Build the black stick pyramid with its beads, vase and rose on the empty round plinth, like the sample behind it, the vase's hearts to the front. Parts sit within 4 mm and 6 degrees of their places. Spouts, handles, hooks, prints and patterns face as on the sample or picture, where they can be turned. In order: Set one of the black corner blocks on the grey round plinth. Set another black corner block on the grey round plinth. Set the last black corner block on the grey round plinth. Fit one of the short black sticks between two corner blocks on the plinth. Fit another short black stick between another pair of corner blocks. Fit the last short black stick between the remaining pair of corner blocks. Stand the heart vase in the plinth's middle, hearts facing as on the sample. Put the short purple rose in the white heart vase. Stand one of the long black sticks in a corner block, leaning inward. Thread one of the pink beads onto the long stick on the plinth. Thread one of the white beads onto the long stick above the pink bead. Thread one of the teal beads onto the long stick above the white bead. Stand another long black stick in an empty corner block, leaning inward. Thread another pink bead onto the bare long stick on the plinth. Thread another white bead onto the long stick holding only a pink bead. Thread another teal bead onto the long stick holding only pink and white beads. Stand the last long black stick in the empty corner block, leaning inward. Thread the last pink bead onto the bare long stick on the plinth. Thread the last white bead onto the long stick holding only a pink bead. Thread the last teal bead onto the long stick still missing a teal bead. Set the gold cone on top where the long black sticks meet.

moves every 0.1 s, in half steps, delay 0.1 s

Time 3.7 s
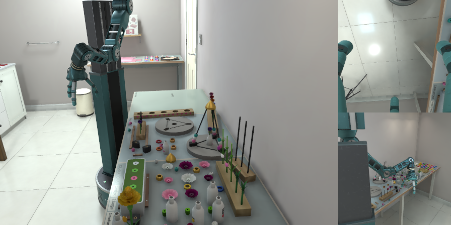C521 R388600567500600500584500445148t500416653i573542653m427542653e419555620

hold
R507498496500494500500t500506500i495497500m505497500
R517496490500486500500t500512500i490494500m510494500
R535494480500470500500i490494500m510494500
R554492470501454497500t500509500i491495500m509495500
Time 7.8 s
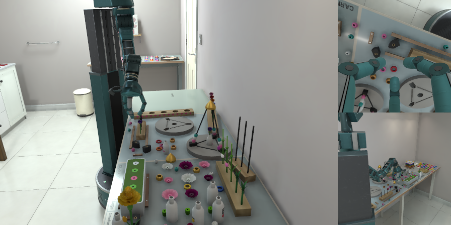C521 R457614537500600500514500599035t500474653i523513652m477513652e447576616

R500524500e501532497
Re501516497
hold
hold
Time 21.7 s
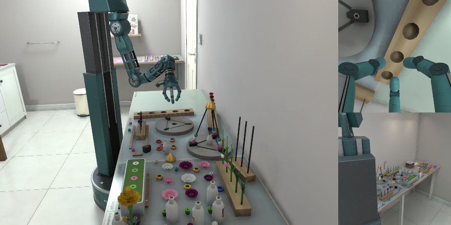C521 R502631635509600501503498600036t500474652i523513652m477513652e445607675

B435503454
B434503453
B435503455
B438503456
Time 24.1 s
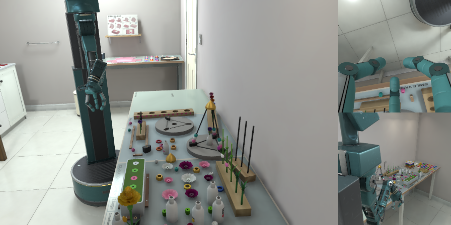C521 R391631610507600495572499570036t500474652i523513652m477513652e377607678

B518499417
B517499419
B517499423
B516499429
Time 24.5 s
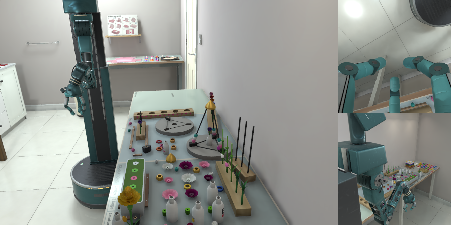C521 R367631598506600493586498551036t500474652i523513652m477513652e370607667

B515499435
B513499442
B511499450
B509499459
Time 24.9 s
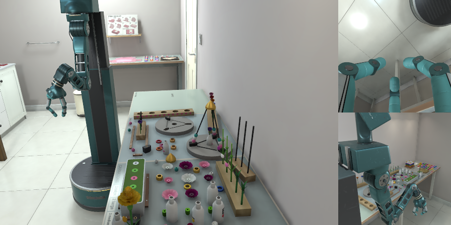C521 R345631593504600492594498533036t500474652i523513652m477513652e361607661

R501498502 B507499470
R503498501 B505500480
B503500490
R502500499500498500500 B503500498
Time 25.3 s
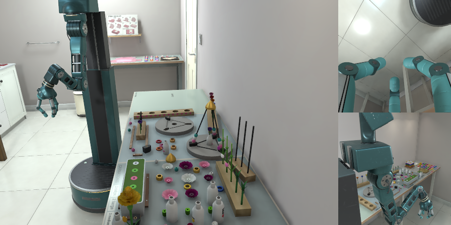C521 R334631593504600492597498523036t500474652i523513652m477513652e357607658

B507500505
B514500510
B522500514
B530500517
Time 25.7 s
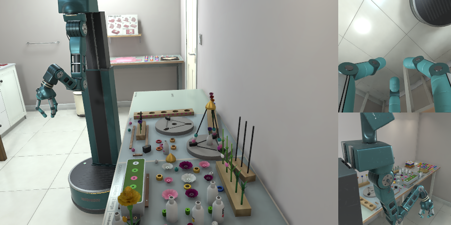C521 R334631590504600491597498525036t500474652i523513652m477513652e357607655

B537500521
R503502496 B543501526
B549501530
B554501532
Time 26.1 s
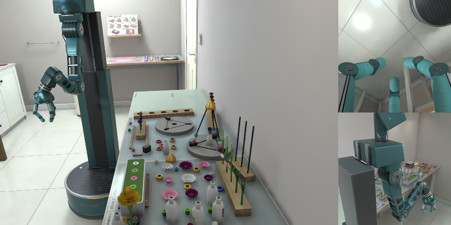C521 R339631572504600492595498531036t500474652i523513652m477513652e357607639

B559501535
B563502538
B566502541
B568503541
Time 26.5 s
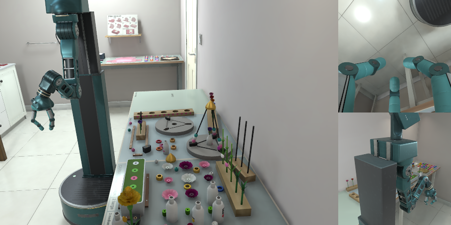C521 R349631545505600492591498541036t500474652i523513652m477513652e360607614

B570503542
B572503541
B571503541
B570503541
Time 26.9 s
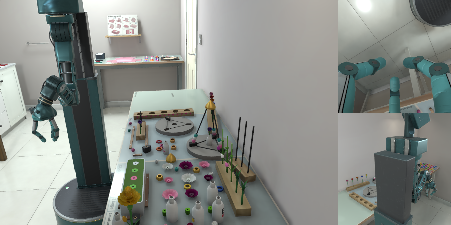C521 R366631514506600493585498552036t500474652i523513652m477513652e368607584

B568503540
B566502538
B562502536
B558502535
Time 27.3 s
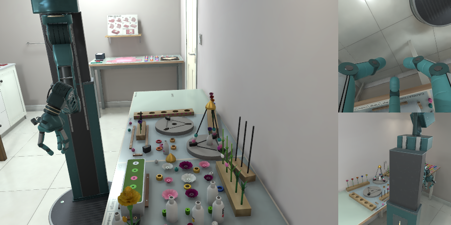C521 R385631486507600494578498562036t500474652i523513652m477513652e379607555

B554502533
B548502528
B541501524
B535501519
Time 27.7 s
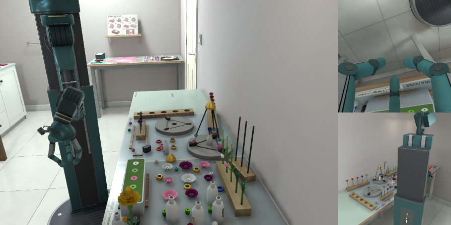C521 R404631465507600495571498570036t500474652i523513652m477513652e390607534

R497498504 B529501516
B522501513
B513501507
B506501503
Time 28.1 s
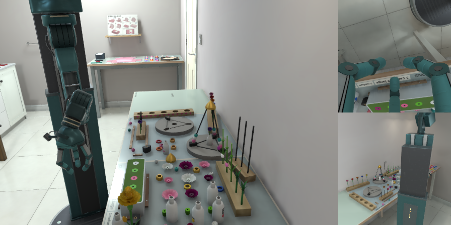C521 R414631455508600495568498574036t500474652i523513652m477513652e397607522

hold
hold
hold
hold
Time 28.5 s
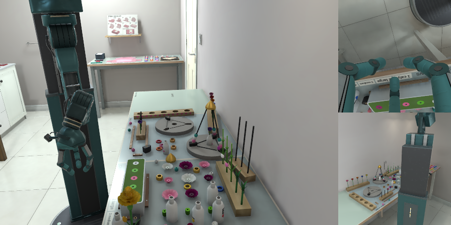C521 R415631454508600495568498574036t500474652i523513652m477513652e398607521

hold
hold
hold
R512496489499496498500 B500500500
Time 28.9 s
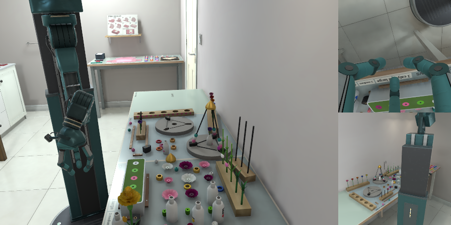C521 R415631454508600495567498574036t500474652i523513652m477513652e398607521

R528494473497490499500
R548490450495480498500
R565488432492474498500
R574484424492472498500
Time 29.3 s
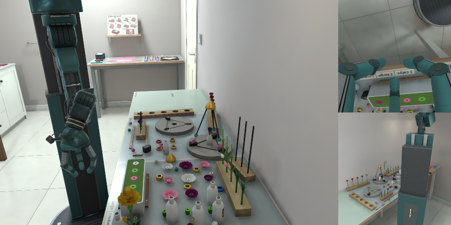C521 R421630448509599494561499579036t500474652i523513652m477513652e400605517

R578482422492470498500
R578480422491468496500
R579480424491470496500
R580482423491470496500
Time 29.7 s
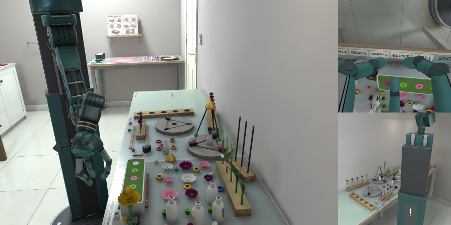C521 R437626431512599491542503591036t500474652i523513652m477513652e409598504

R579482421491470496500
R577480425491470496500
R571482430491472496500
R553496447491478496500
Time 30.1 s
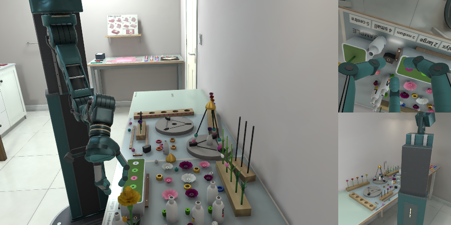C521 R455622414517598489521508597036t500474652i523513652m477513652e417588492

R532508468494484497500
R515508487
hold
R500500500
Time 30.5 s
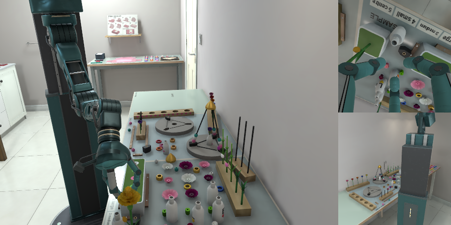C521 R463622406520597487509511599036t500474652i523513652m477513652e420582487

hold
hold
R499490507500500504500
R502474512500502512500
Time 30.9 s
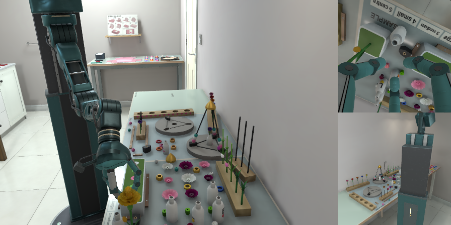C521 R463622406519597487509512599036t500474652i523513652m477513652e420582487

R515456514500504521500
R525444511501504527500
R528452505501502522500
R522470499502502515500
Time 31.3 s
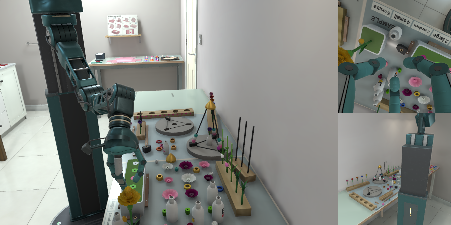C521 R466612409504599487509513599036t500474652i523513652m477513652e427577486

R511488496502502508500
hold
hold
R500498500
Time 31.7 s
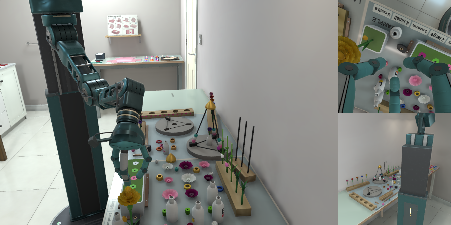C521 R468610408499599488510512599036t500474652i523513652m477513652e432570484

R501500502
R501510502e500512500
R500526500e500528500
R499540498e500540500
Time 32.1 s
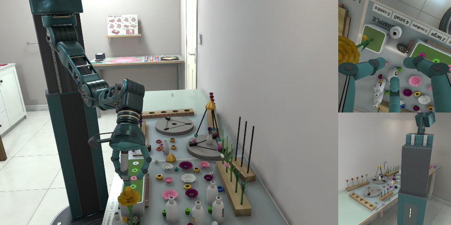C521 R468612409499599488510513599036t500474652i523513652m477513652e432571484

R499546498e500544500
R500544500e500544500
R500534500e500538500
R500516500
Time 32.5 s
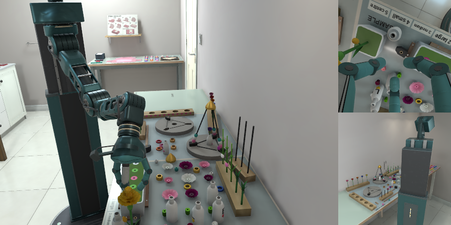C521 R468622408499599488510512599036t500474652i523513652m477513652e431581484

hold
hold
hold
hold
R500514500500498500500
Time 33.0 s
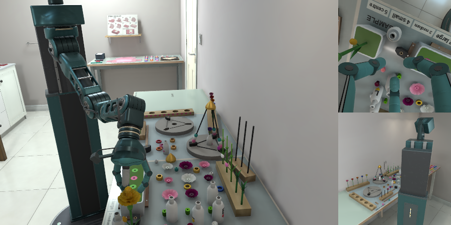C521 R468622408499599488510513599036t500474652i523513652m477513652e432583484

R500530500501496502500
R500548500501492502500
R501562502501490502500
R501570502501488502500
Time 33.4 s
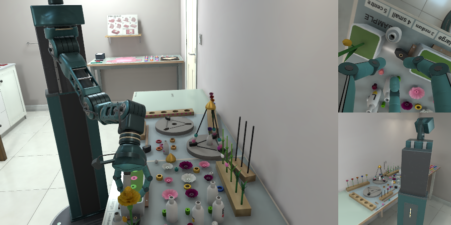C521 R468628408499599488506512599036t500474652i523513652m477513652e431584485

R502570499501490502500
R500566500500494500500
R500558500
R498544501
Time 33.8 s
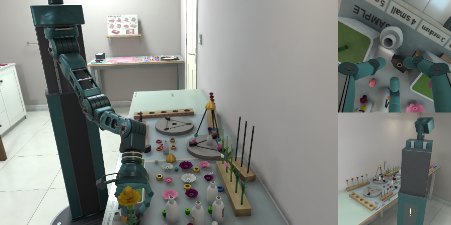C521 R469643408498599489499511599036t500474652i523513652m477513652e430586485

R500528500500500500500
R500514500
hold
hold
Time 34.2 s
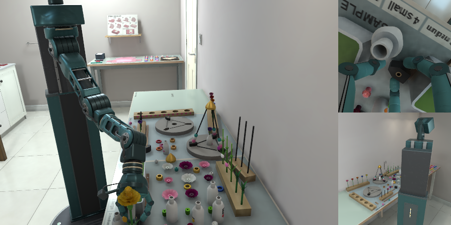C521 R468650409498599489499511599036t500474652i523513652m477513652e430585485

Rt500507500i493496500m506497500
hold
hold
Rt500502500
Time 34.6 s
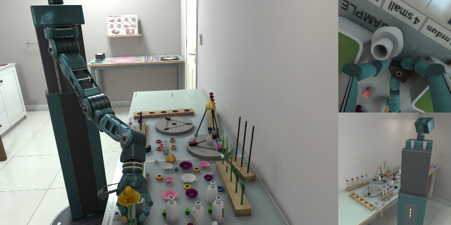C521 R468650409498599489499511599025t500480652i518510653m481511653e430585485

Ri495497499m504498499
Ri493496499m506497499
Ri492495498m507496498
Ri491495497m509495497
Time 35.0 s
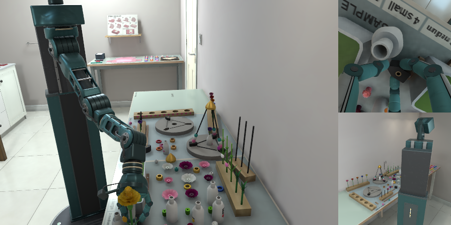C521 R468650409498599489499511599023t500480653i517510654m481511653e430585485

Ri490494496m510494496
Ri490494495m511493495
hold
hold
R500496500
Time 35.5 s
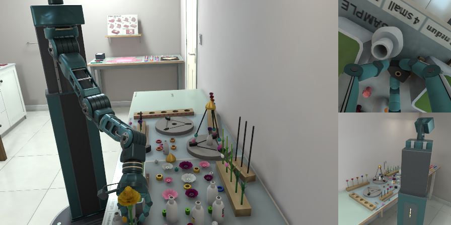C521 R468650409498599489499511599023t500480653i516509654m482511653e430585485

R500484500e500486500
R500468500e500468500
R500452500e500460500
R500448500e499462503
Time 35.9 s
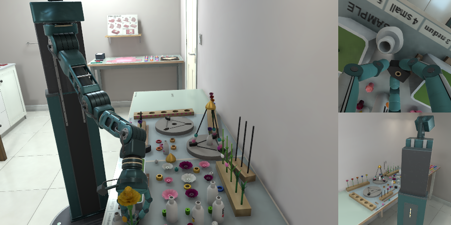C521 R468645409498599489499511599023t500480653i516509654m482511653e430582485

R500454500e498464501
R500464500e500464500
R500468500e500462500
R500468500e500460500
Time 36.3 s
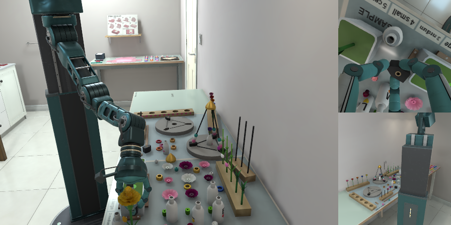C521 R468636409498599489499511599023t500480653i516509654m482511653e430574485

R500476500e502460499
Re502478499
hold
R500500500
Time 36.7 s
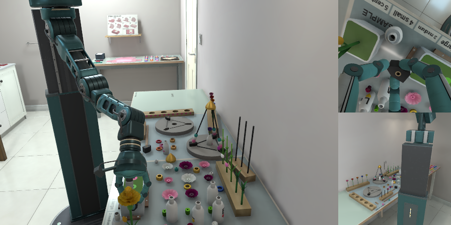C521 R468632409498599489499511599023t500480653i516509654m482511653e430566485

hold
hold
R508494509503508496500
R519490521505518493500
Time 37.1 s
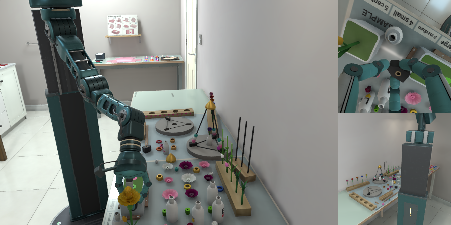C521 R469632409498599489500511599023t500480653i516509654m482511653e430567485

R535484538507532487500
R546484554511544482500
R552488565514550481500
R554490571514552481500
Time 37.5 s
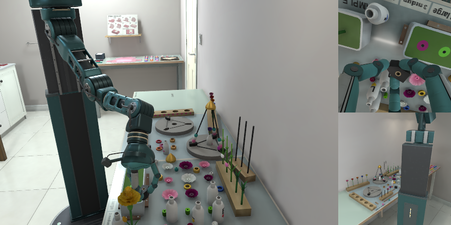C521 R477629418507600495527503596023t500480653i516509654m482511653e433567488

R553496574514554481500
R551502575514554481500
R551504575514554481500
R550506577514554481500
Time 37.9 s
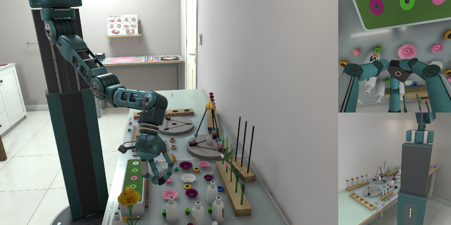C521 R489628434521598499562487577023t500480653i516509654m482511653e439567493

R549508578514554481500
R548508581515554482500
R546508582515556482500
R544510583514556485500
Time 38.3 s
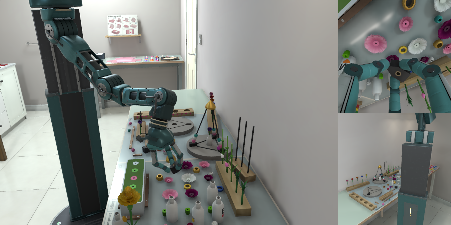C521 R500630452534594497585470544023t500480653i516509654m482511653e442570500

R543512584514556485500
R540512583514554483500
R535514586514556485500
R533512587514556485500
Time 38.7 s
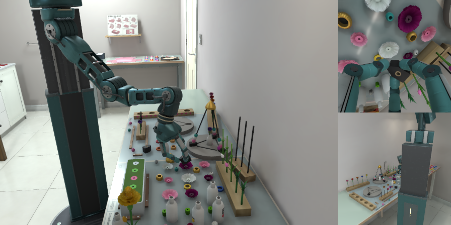C521 R509633470543590490590457503023t500480653i516509654m482511653e443575508

R527510588515556487500
R520510589516556488500
R514510591516556488500
R506506593516556491500
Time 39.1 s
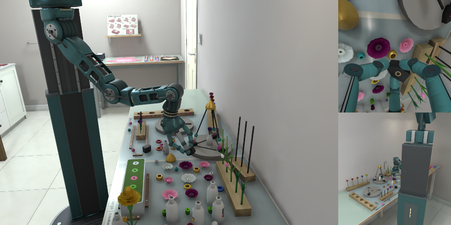C521 R515635490545587481578451461023t500480653i516509654m482511653e442580518

R498502595520556495500
R491498599522556499500
R482494599523554501500
R478490600523552503500
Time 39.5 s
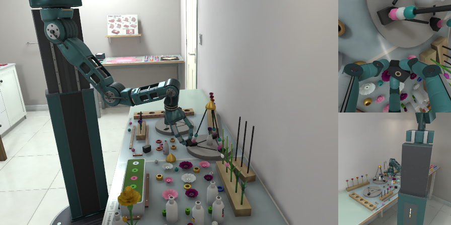C521 R514635512538589476553458426023t500480653i516509654m482511653e439586527

R473488600524550505500
R472488601524548505500
R472488601522546506500
R473486600523544508500
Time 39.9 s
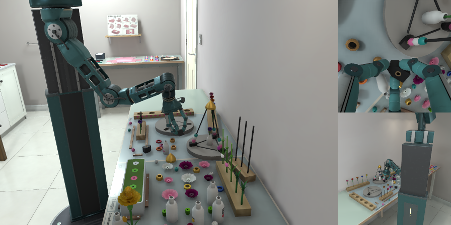C521 R508633534527594479522473406023t500480653i516509654m482511653e434590535

R473486600523544508500
R476490601525544507500
R476494601527546508500
R477500598528548509500
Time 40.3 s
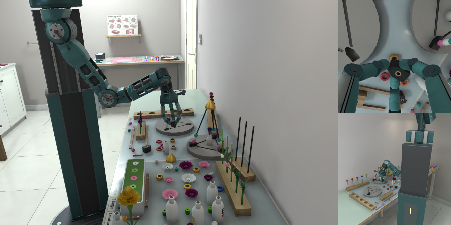C521 R503630557516598489491491401023t500480653i516509654m482511653e430593542

R478510588528548509500
R480520575527544508500
R486522549522534506500
R491516525514522504500
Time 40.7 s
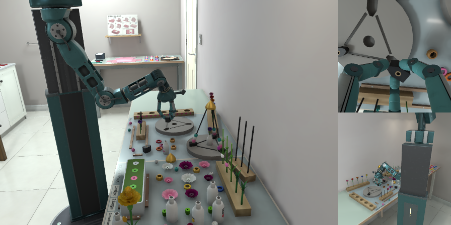C521 R498633575508600505458508410023t500480653i516509654m482511653e424596546

R496508509507512501500
hold
R500502500
R500500500
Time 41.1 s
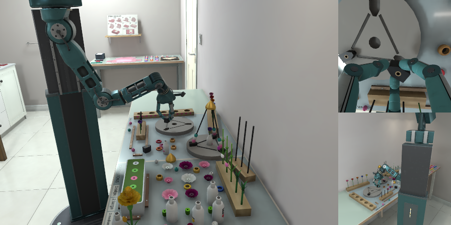C521 R497635577508599509451512414023t500480653i516509654m482511653e421597547

R500502500
R497516499498502501500
R494532497499504503500
R494538497501506502500
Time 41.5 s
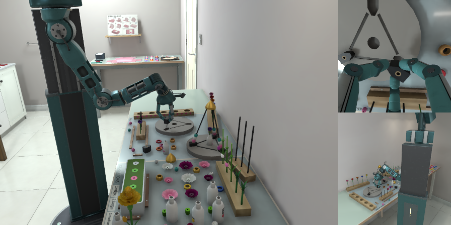C521 R497637577507599509450511414023t500480653i516509654m482511653e421597547

R494536497500508500500
R494522497
R499506498
hold
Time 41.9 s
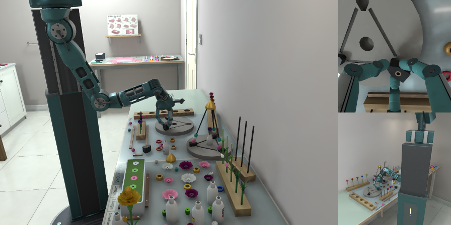C521 R496643577507599509447511416023t500480653i516509654m482511653e418598546

hold
R500504500
R500506500
R500508500
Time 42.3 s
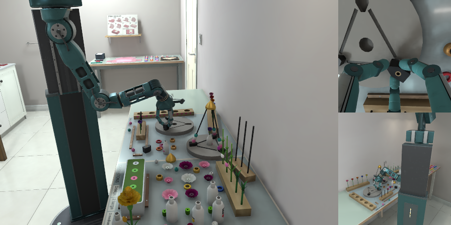C521 R496644577507599508447511416023t500480653i516509654m482511653e418598546

R500506500
R500506500
hold
R498504501
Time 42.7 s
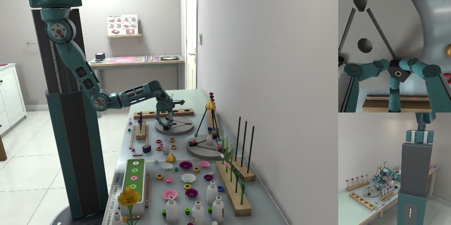C521 R496645577507599508447511416023t500480653i516509653m482511653e418598546

hold
R499504498
R500506500i500500499m502499499
Ri500500498m503498498
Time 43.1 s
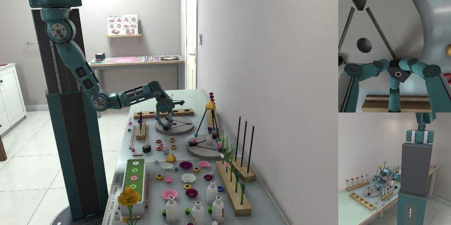C521 R496646577507599508447511416023t500480653i515509653m481511654e418598546

Ri500500497m505497496
Ri498499497m506496495
Ri496498498m507496495
Ri494496499m508496497
